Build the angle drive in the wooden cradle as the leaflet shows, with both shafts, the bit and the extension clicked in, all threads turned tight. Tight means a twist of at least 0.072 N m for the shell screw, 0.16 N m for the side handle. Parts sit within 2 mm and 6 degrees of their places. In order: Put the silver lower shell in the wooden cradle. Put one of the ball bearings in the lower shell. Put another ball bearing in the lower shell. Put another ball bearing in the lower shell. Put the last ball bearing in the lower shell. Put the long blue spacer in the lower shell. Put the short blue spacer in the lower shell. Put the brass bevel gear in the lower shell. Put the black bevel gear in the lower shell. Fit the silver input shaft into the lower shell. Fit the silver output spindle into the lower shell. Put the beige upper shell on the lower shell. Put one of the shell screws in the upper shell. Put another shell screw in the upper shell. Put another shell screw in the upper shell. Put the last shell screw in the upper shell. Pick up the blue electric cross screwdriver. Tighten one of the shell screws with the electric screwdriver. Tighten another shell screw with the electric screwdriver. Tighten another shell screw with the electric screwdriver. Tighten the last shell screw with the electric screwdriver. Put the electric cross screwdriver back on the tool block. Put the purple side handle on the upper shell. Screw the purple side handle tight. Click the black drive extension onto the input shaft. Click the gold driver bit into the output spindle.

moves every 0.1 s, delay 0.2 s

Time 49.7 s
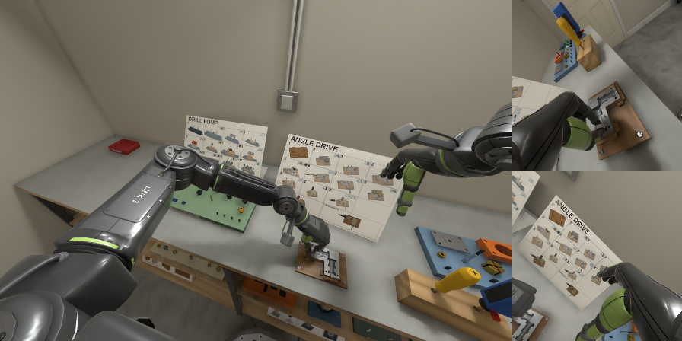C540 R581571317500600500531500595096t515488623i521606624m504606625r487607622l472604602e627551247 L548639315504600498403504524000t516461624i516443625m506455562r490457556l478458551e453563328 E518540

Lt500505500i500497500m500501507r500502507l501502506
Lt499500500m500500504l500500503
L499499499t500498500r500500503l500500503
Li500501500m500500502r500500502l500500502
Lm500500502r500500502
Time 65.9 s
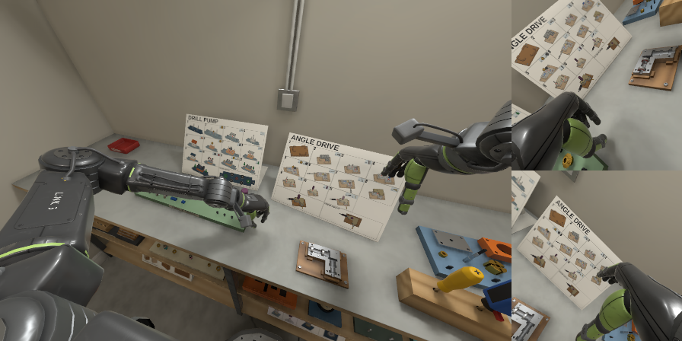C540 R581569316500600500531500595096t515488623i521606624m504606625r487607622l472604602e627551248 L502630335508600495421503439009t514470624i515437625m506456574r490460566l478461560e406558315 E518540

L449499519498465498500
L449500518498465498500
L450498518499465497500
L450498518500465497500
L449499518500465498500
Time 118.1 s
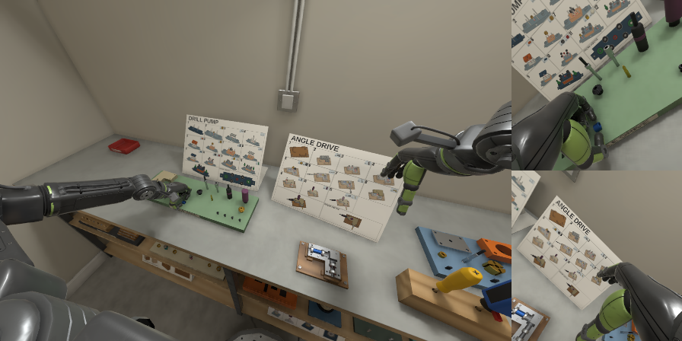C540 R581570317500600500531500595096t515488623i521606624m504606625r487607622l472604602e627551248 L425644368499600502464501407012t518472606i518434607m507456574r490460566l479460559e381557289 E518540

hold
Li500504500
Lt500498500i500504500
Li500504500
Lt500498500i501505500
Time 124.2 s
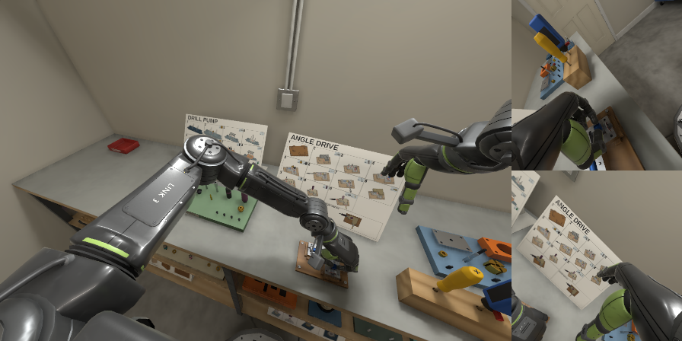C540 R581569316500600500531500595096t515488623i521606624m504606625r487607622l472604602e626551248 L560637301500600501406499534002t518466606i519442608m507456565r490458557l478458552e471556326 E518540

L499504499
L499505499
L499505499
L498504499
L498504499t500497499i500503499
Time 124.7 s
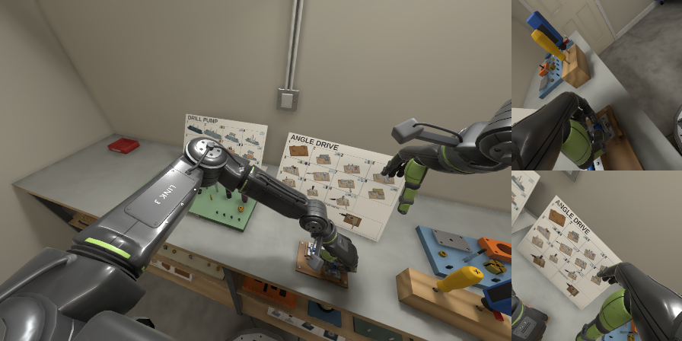C540 R581569316500600500531500595096t515488623i521606624m504606625r487607622l472604602e626551248 L560640301500600501406499534002t518466606i518442608m507456565r490458557l478458552e472558325 E518540

Lt500499500i500501500
L499500499t500501500i500499500
Lt500503500i500496500
Lt500506500i499494500
Lt500503500i499495500m500501504r500500502l500502502
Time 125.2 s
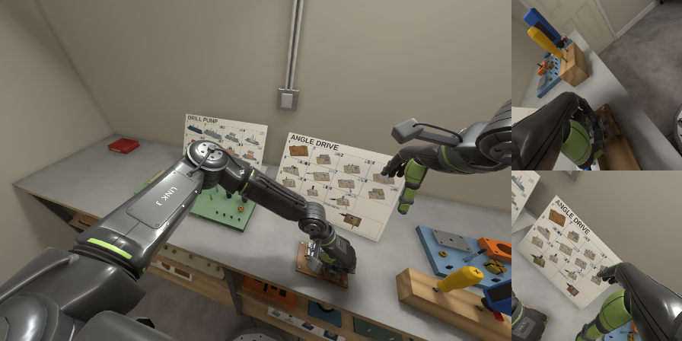C540 R581569316500600500531500595096t515488623i521606624m504606625r487607622l472604602e626551248 L560642301500600501406499534003t518467607i518442608m507456565r490458557l478458552e472559325 E518540

Lm500500506r500500504l500502503
Lt499500500m500500506r500500504l500501502
Lt499500500m500500505r500502505l501502503
Ll501502503
Lm499500502r500501503
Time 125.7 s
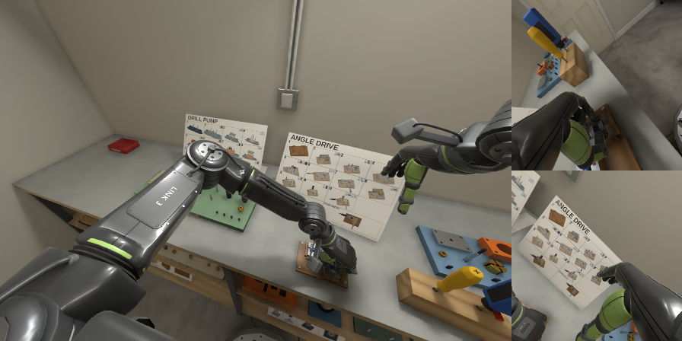C540 R581569316500600500531500595096t515488623i521606624m504606625r487607622l472604602e626551248 L560642301500600501406499534010t518471607i518436608m507456570r490458561l478460555e472559325 E518540

Lr500500502
Lm500500501l500499501
L499498499
L499493499l500499501
L497488501t499506500i499494500l500499501e497492501
L490486506499502499500e489494503
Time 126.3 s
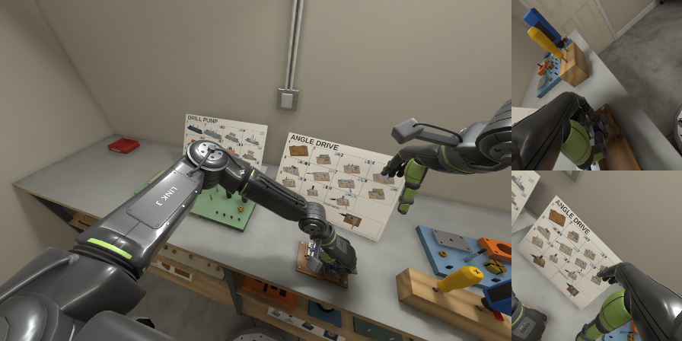C540 R581569316500600500531500595096t515488623i521606624m504606625r487607622l472604602e626551248 L560641301500600501406499534009t517471607i518436608m506457574r490459566l478462558e472559325 E518540

L481487513500503499500
L470491521503503498500
L461493528507502495500
L454496533512500491500
L450499535516500489500e442492501
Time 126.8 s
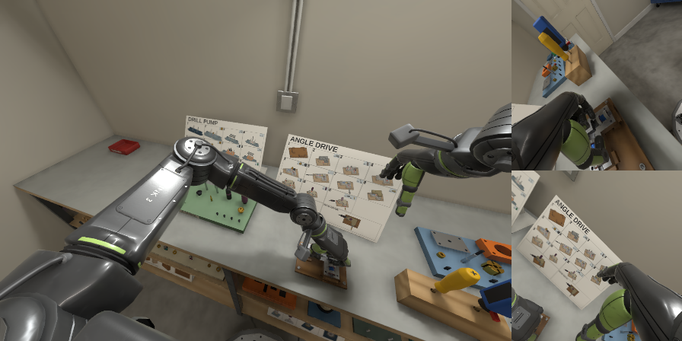C540 R580571316500600500532500595096t515488623i521606624m504606625r487607622l472604602e626552248 L553638306501600502407500537018t517477607i517430608m506457574r490459566l478461559e462558327 E518540

L449501534516501488500e440498496
L450501532515502488500e439504491
L454499528516499490500e434528481
L458496525519494491500e434543472
L456493528521493492500e439536466
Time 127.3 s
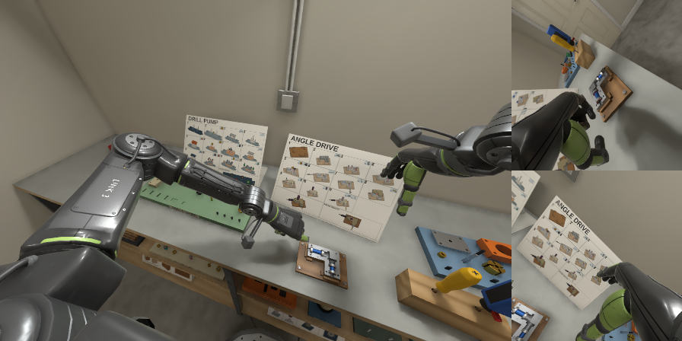C540 R581570316500600500531500595096t515488623i521606624m504606625r487607622l472604602e627551247 L529636326522594528409510540018t516477607i517430608m506457574r490459566l478461559e431555326 E518540

L453493532523496493500
L452494534524499495500
L453496534522500498500
L457498532518499500500
L464501527513499501500
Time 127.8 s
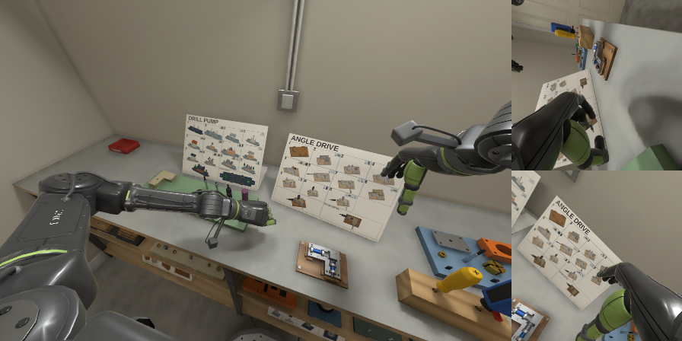C540 R581570317500600500531500595096t515488623i521606624m504606625r487607622l472604602e627551248 L506632343531572562407509537018t516477607i517430608m506457574r490459566l478461559e400570309 E518540

L473505520508499501500
L484507513504498500500
L492507506502498500500
L497504501
hold
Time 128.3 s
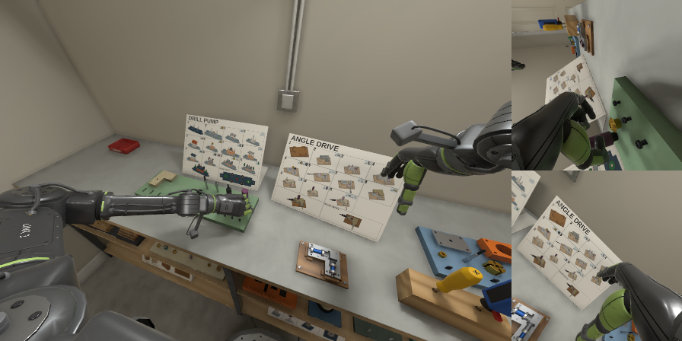C540 R581570317500600500531500595096t515488623i521606624m504606625r487607622l472604602e627551248 L489633357530558576407501536018t516477607i517430608m506457574r490459566l478461559e392570301 E518540

L500498499
hold
hold
hold
hold
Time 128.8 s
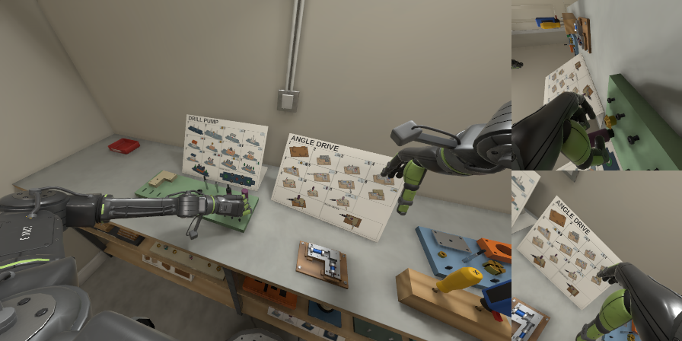C540 R581570317500600500531500595096t515488623i521606624m504606625r487607622l472604602e627551248 L488635358529557577406500535018t516477607i517430608m506457574r490459566l478461559e391571300 E518540

L502499498
hold
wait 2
L501504500500501500500
L501509501501501500500
L502512501501501499500
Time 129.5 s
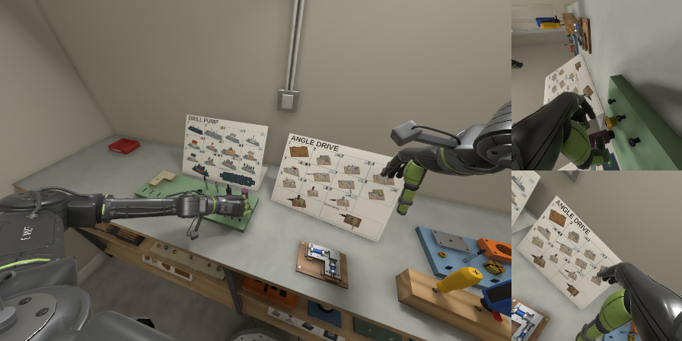C540 R581570317500600500531500595096t515488623i521606624m504606625r487607622l472604602e627551248 L488635358529557577406500535018t516477607i517430608m506457574r490459566l478461559e391572300 E518540

L501513500
L501511500
L500509499
L500505499
hold
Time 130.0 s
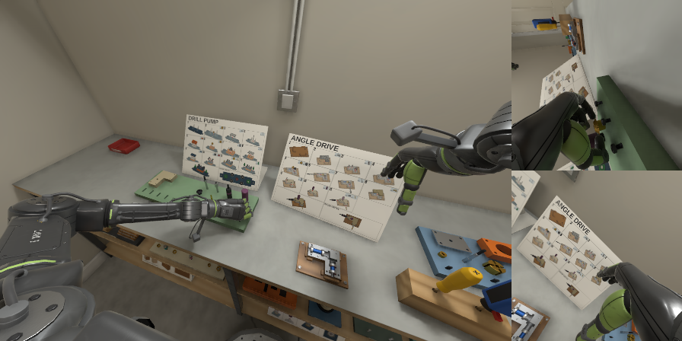C540 R581570317500600500531500595096t515488623i521606624m504606625r487607622l472604602e627551248 L489641358531556577407501537018t516477607i517430608m506457574r490459566l478461559e393577300 E518540

hold
Lt501495500i501505500
hold
Li501505500
Li501505500
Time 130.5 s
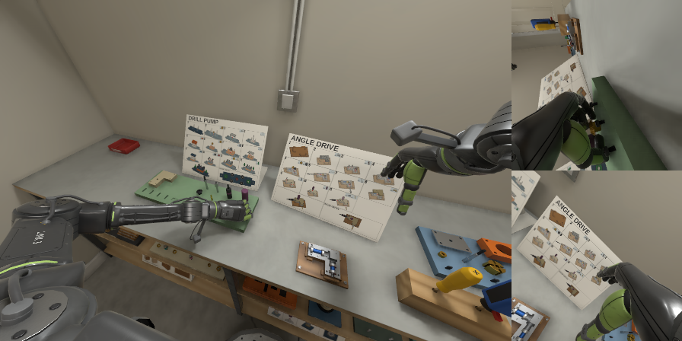C540 R581570317500600500531500595096t515488623i521606624m504606625r487607622l472604602e627551248 L489642359531556577407501537015t517474607i517432608m506457574r490459566l478461559e393578300 E518540

Lt500498500i500505500
Lt500498500i500505500
Lt500497500i500506500
Lt501496500i501506500
Lt501500499i501502499
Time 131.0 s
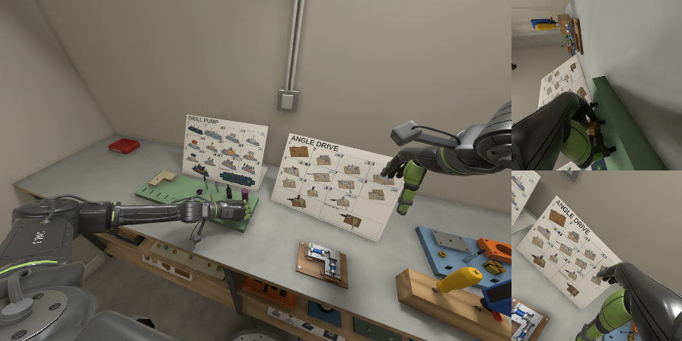C540 R581570317500600500531500595096t515488623i521606624m504606625r487607622l472604602e627551248 L489642358531556577407501537007t517471607i518439608m506457574r490459566l478461559e393578300 E518540

Lt501497498i501503497m500500498r500500498l501500499
Lm500500497r500500497l501500497
Lt500496499i500505498m500500497r500500497
Lm500500497r500500497l501500498
Li501505498m500500497r500500497l500499498
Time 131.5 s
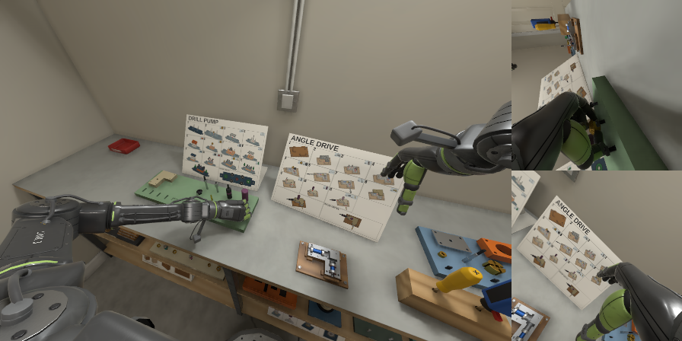C540 R581570317500600500531500595096t515488623i521606624m504606625r487607622l472604602e627551248 L489642359531556577407501537005t518468606i518440608m507457572r490460564l479461557e393578300 E518540

Lm500500497l500500498
L500498499m500500497r500500497l500500498
L501494499
L502488498m500499498r500499498l500499499
L509485493t500499499i500503499
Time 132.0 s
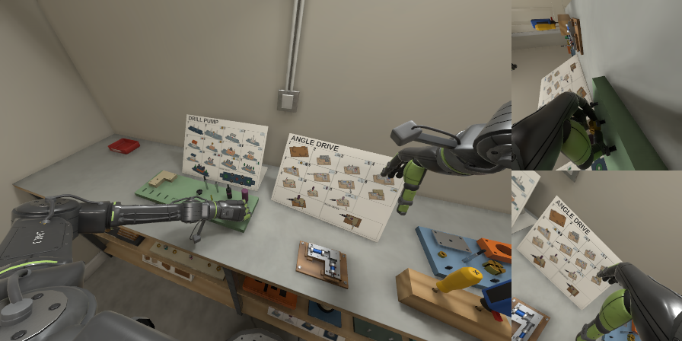C540 R581570317500600500531500595096t515488623i521606624m504606625r487607622l472604602e627551248 L489642358531556577407501537004t518468607i518441608m507457567r490460559l479460554e393577300 E518540

L518486489m500500501r500499500
L526489489r500499501l501500501
L529492492i501504498
L524494494
L516495496
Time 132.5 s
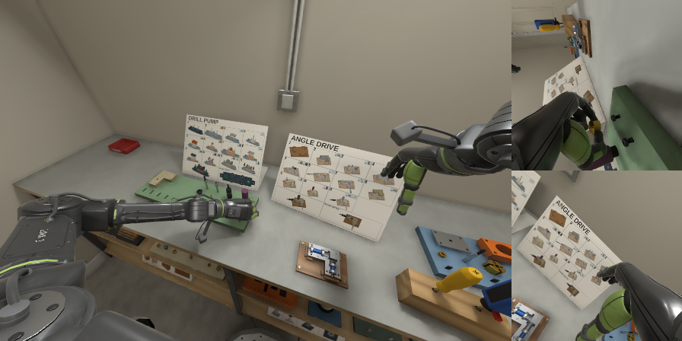C540 R581570317500600500531500595096t515488623i521606624m504606625r487607622l472604602e627551248 L499636355531556577407501537005t518468607i518440609m507456567r490458559l479460554e396579303 E518540

L508497497
hold
hold
hold
B500499499
B498493491
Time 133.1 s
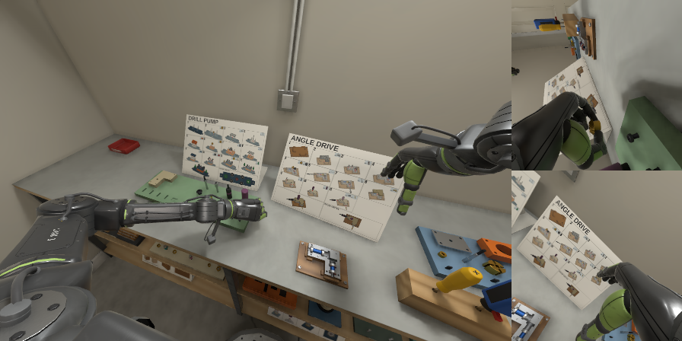C540 R581570317500600500531500595096t515488623i521606624m504606625r487607622l472604602e627551248 L503635354531556577407501537005t518468607i518440609m507456567r490458560l479460554e399581304 E518540

B495482475
B492469458
B489459444
B486453437
B485451434
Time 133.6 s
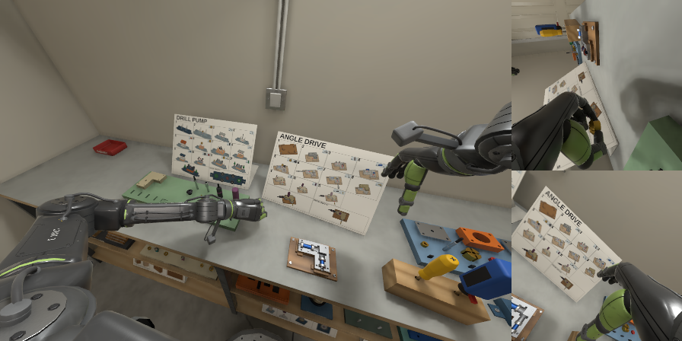C540 R582570316501600499531500595096t515488623i521606624m504606625r487607622l472604602e630551245 L505635353531556577407502537005t518468607i518440609m507456567r490458560l479460554e402581303 E518540

B486452436
B488459444
B491470459
B495482475
hold
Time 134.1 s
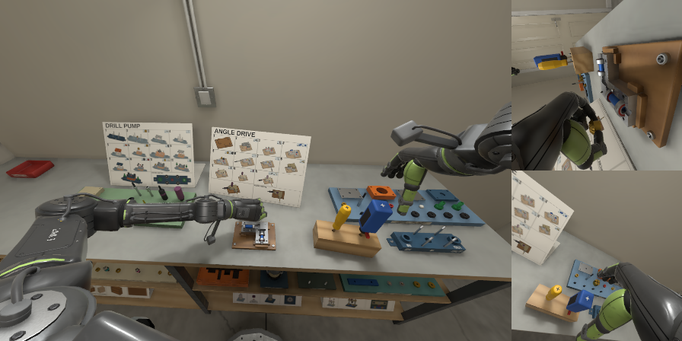C540 R580570316500600500531500595096t515488623i521606624m504606625r487607622l472604602e625551248 L503635354530556577407500536005t518468607i518440609m507456567r490458560l479460554e397581305 E518540

hold
hold
hold
hold
hold
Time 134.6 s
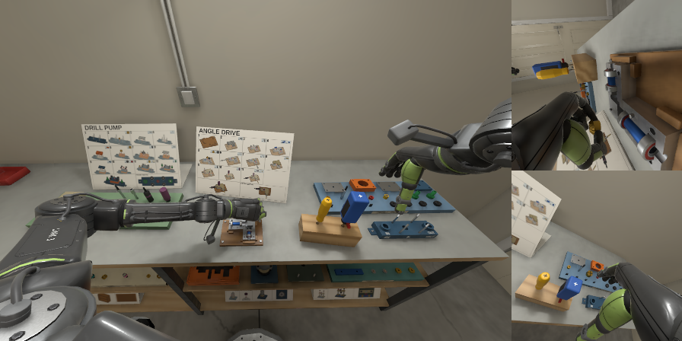C540 R581570317501600500531500595096t515488623i521606624m504606625r487607622l472604602e628551247 L503635354531556577407501536005t518468607i518440609m507456567r490458560l479460554e400581304 E518540

hold
hold
hold
hold
E505500
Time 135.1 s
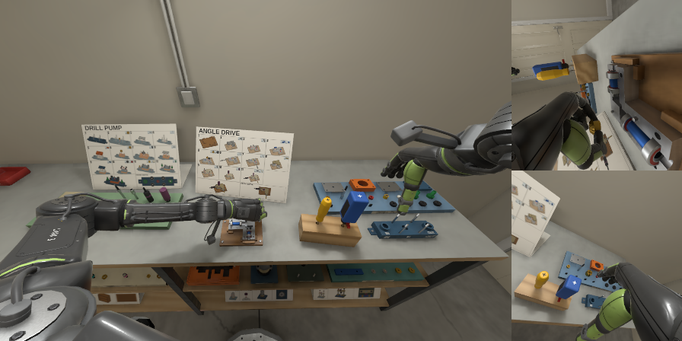C540 R581570317500600500531500595096t515488623i521606624m504606625r487607622l472604602e627551248 L503635354531556577407501536005t518468607i518440609m507456567r490458560l479460554e398581304 E518540

E526500
E557500
E589500
E609500
E612500
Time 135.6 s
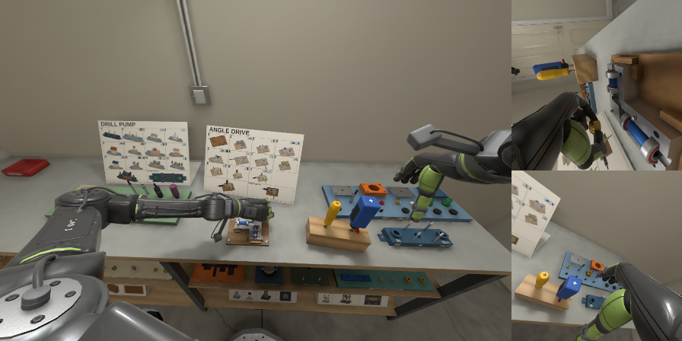C540 R588570309500600500540500592096t515488623i521606624m504606625r487607622l472604602e628551236 L515635353538556574411501545005t518468607i518440609m507456567r490458560l479460554e406581313 E523540

E595500
E562500
hold
hold
hold
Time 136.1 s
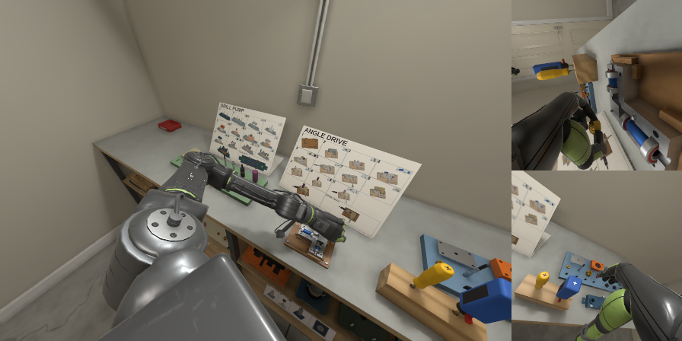C540 R617570255500600500580500560096t515488623i521606624m504606625r487607622l472604602e615551172 L575635330569556545445501583005t518468607i518440609m507456567r490458560l479460554e461581349 E553540

hold
hold
hold
L500493501502500504500
L500487503504500509500
L500485506506501516500e523460511
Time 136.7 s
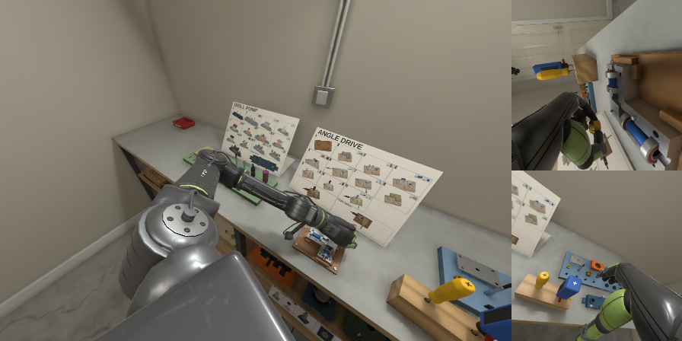C540 R618570250500600500583500556096t515488623i521606624m504606625r487607622l472604602e613551167 L579635326571557542448500586005t518468607i518440609m507456567r490458560l479460554e466581351 E555540

L498488509508503521500e528454509
L498489511509505524500e534453505
L496493512510507528500t499499499i501505497m500500501r500500501
L494496512510510531500m500499500r499500500
L492500510509511533500m500500499r500500499
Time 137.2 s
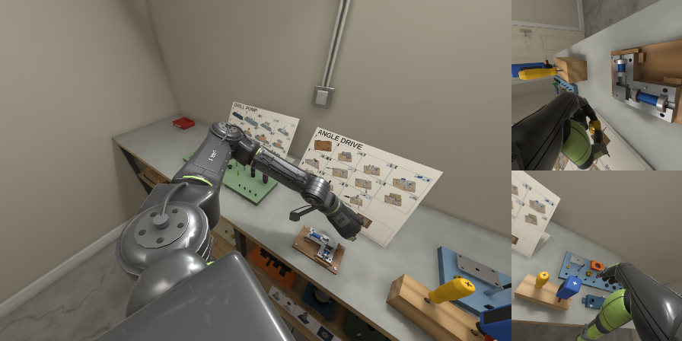C540 R618570250500600500583500556096t515488623i521606624m504606625r487607622l472604602e613551167 L577629333548572550461467586005t518468607i518440608m507456567r490458560l479460554e482556355 E555540

L490504507507512534500t500498499i501505498m500500498l500500499
R499499499 L488508502503514534500m500500498r500499498
L486511498499514533500l500499499
L486511494495515532500t500498498l500499499
L486510491491516531500
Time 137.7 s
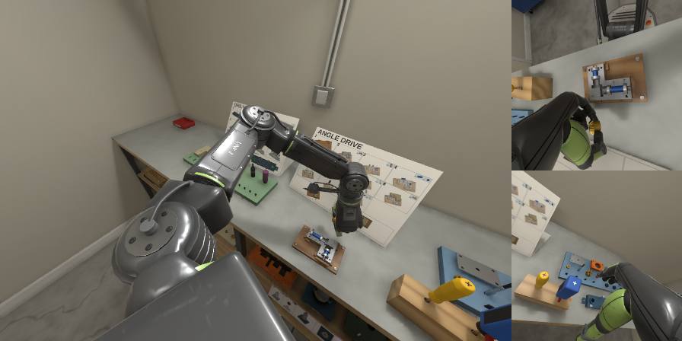C540 R618570250500600500583500556096t515488623i521606624m504606625r487607622l472604602e612551167 L571632337516584551504448585005t517468607i519441608m507456565r490458558l479460553e499549351 E555540

L485507487486516529500e538520479
L485502483484515528500e538520476
L487496479486514527500
L490494477489512525500
L494501484494508517500
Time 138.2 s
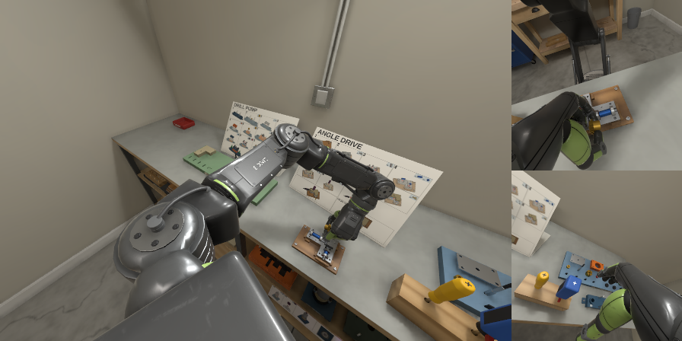C540 R618570250500600500583500556096t515488623i521606624m504606625r487607622l472604602e612551167 L563636330479592533550481584005t517468606i519441608m507456565r490457558l478459552e519557340 E555540

L497508492497504509500
L497506498t500499499i500504498
Lt500500499m500500501r500501501l500501501
L498499501501500500500m500500502
Lr500501502l501501502
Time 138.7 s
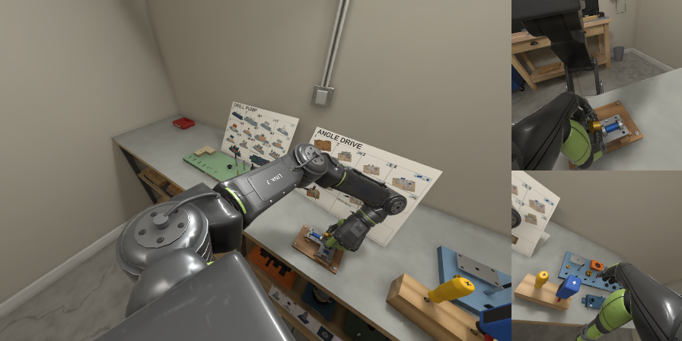C540 R618570250500600500583500556096t515488623i521606624m504606625r487607622l472604602e612551167 L560637324463588528561500579005t517468606i518441608m507456565r490457558l478459552e529565331 E555540

Lt500499500
hold
hold
L498499500
hold
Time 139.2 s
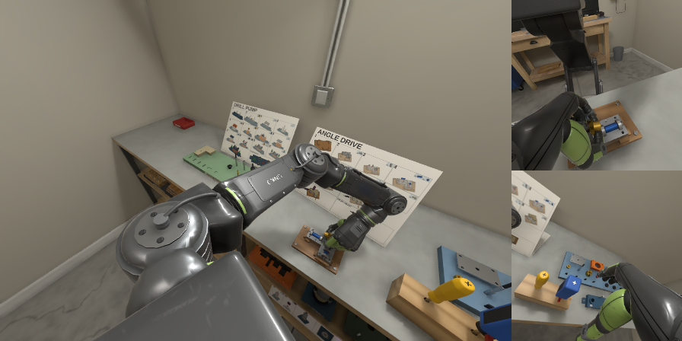C540 R618570250500600500583500556096t515488623i521606624m504606625r487607622l472604602e612551167 L560637324462588529561500579005t517469607i518441608m507456567r490459560l479460554e529565331 E555540

hold
L500503499502496503500
L502506498503493505500
L501508497502495504500
L499507499501498501500
L498507500
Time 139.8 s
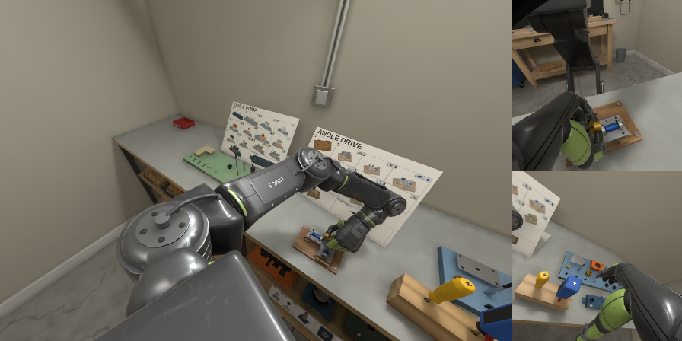C540 R618570250500600500583500556096t515488623i521606624m504606625r487607622l472604602e612551167 L561639324457585529556500583005t517469607i518441608m507456567r490459560l479460554e532568328 E555540

L497506501
L497504501
L497502501i501503499m500500501
L497502501t500499500i500501500
Lt500501500i500499500m500499500
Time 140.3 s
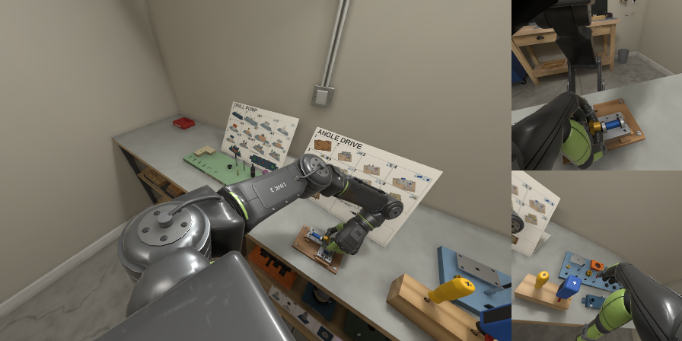C540 R618570250500600500583500556096t515488623i521606624m504606625r487607622l472604602e612551167 L560642324456585529555500584005t517469607i518441608m507456567r490459560l479460554e532570327 E555540

L497502501t500504500i499497500m500499500
Lt500505499i500495499
Lt500504500
Li500497500
Li499499500m500501500
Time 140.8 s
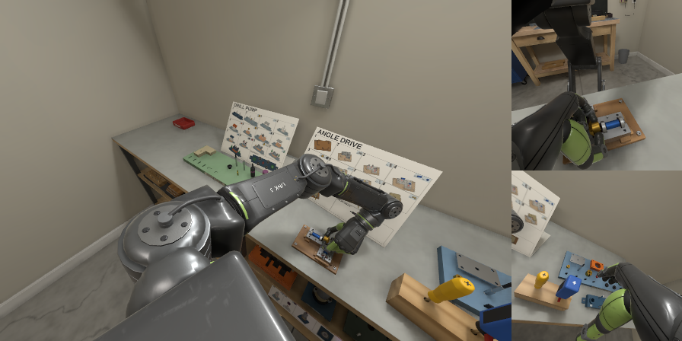C540 R618570250500600500583500556096t515488623i521606624m504606625r487607622l472604602e612551167 L560642324456585528555501584011t517473607i518438608m507456567r490459560l479460554e531570328 E555540

Lt500499500
hold
hold
Lt500499500m500499501
hold
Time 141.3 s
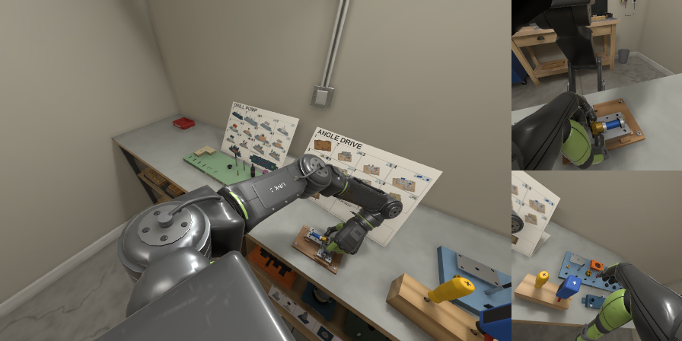C540 R618570250500600500583500556096t515488623i521606624m504606625r487607622l472604602e612551167 L560642324456585528555501584013t517474607i518435608m507457566r490459560l479460554e531570328 E555540

hold
L495502501m500499501
L494502502t500494499i500505500m500500508r500501506l500501505
hold
Lt500498500i500501500
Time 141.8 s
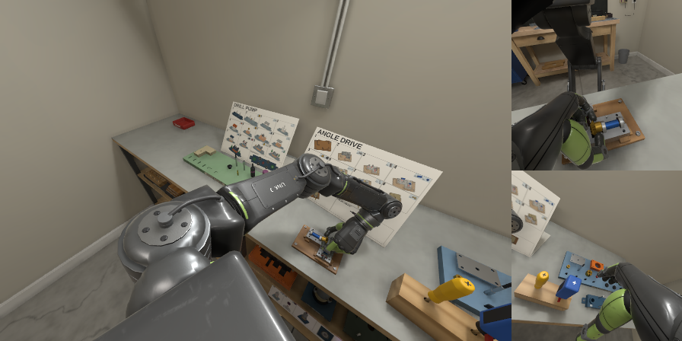C540 R618570250500600500583500556096t515488623i521606624m504606625r487607622l472604602e612551167 L560642324456585528555501584010t517472607i518436608m507457568r490459562l479460556e531570328 E555540

Lt500500499i500501499m499498503
Lt500499498i500502498m499498499r500500497l500500497
Lt500497498i500504498m500499498l501500497
Lm500500497r500500497
Lt500497500i500503500m500500497r500500497l501499498
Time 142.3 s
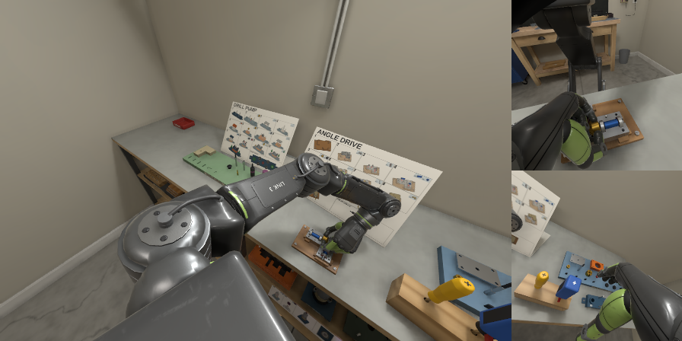C540 R617570250500600500583500556096t515488623i521606624m504606625r487607622l472604602e612551167 L559642324456585528554501584006t518469605i518439607m506458570r490460564l479461558e530570328 E555540

Ll500500498
Lt500497499m500499499r500500497l500500498
L497501500t501496499i501504499m500498499l500499498
L498497500i501504498r500499498
L498494499
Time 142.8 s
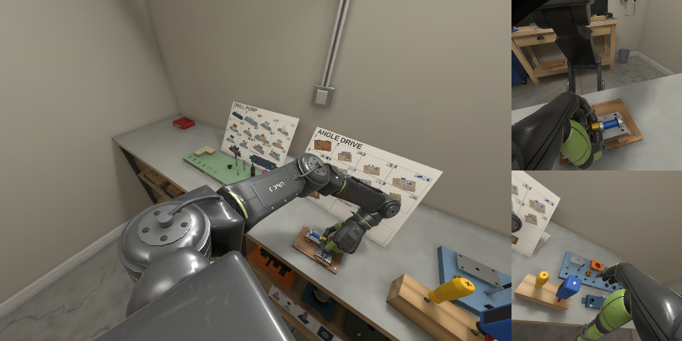C540 R618570250500600500583500556096t515488623i521606624m504606625r487607622l472604602e612551167 L559642324456585528555501584004t517467606i518439608m507458566r490460560l479461554e531570328 E555540

L499492499m500498500r500499499l500499499e502493499
L500492499
L500494499t500496498r499499499
hold
hold
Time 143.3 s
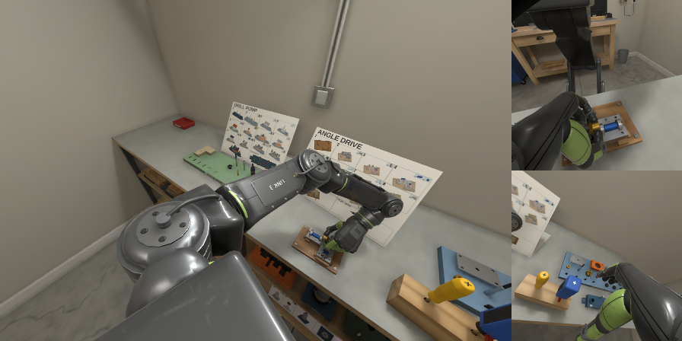C540 R618570250500600500583500556096t515488623i521606624m504606625r487607622l472604602e612551167 L559640324456585529555500583005t518467606i518440608m507455565r490458558l478459552e531567329 E555540

hold
L499503500502498503500
L499507500504497506500
L498507500
L497504501t500497499i500503499
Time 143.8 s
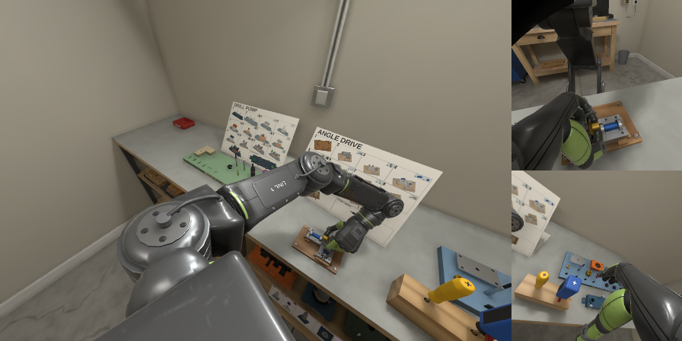C540 R618570250500600500583500556096t515488623i521606624m504606625r487607622l472604602e612551167 L560641324452582530553500585005t518467606i518440608m507455565r490458558l478459552e533570326 E555540

L497501501501500500500t500499500i500501500
Lt500501500i500499500
Lt500504501i500497499
Lt500505501i500496500
Lt500503500i500497500
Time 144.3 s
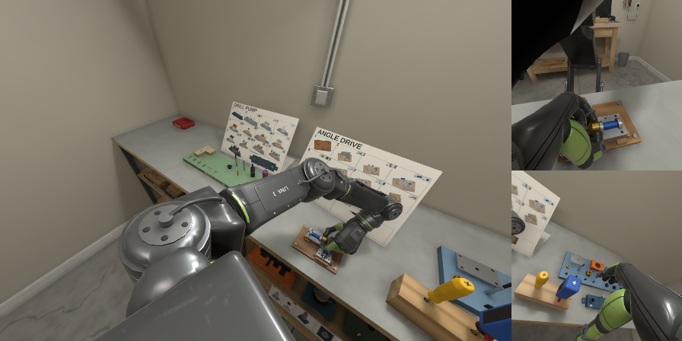C540 R618570250500600500583500556096t515488623i521606624m504606625r487607622l472604602e612551167 L559642325451581531552499585006t518468606i518438608m507455564r490458558l478459552e533571325 E555540

Lt500501499i500498500
L498500500500501500500
hold
hold
Lm500499501
L498499499
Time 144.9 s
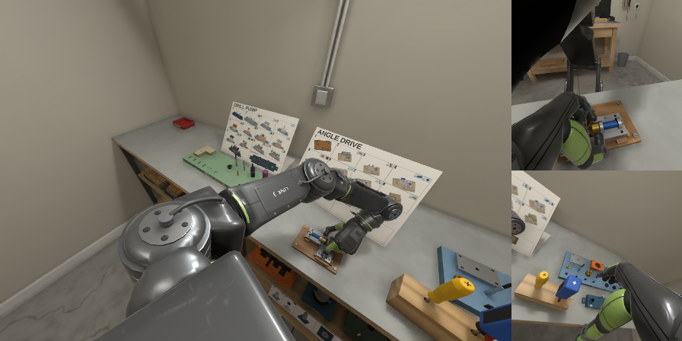C540 R618570250500600500583500556096t515488623i521606624m504606625r487607622l472604602e612551167 L559642325451581531553500585012t518472606i518435608m507455564r490458558l478459552e533571325 E555540

L497494500
L496489501500501499500t499505500i499495500m500500503r500500502l500500502
L491486509500502494500m500500506r500501505
L484487517502503489500m500500506r500500504l501503503
L476490525507501483500m500501505r500499503l501502503e460465540
L471493530513498478500m500501504r500500502l500500503
